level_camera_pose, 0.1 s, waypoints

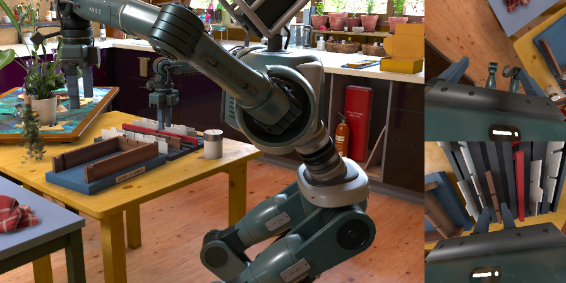R -172 468 1739, 0 100 0, 57 0 82, 25. L -294 234 1104, 0 100 0, 0 0 100, 110. Base. Camera 564, 0 29 96, 100 0 0
R457617685500600500557500582025 L427558526500600500500500600110 B500500500

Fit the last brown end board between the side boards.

R457627685500600501558499581025
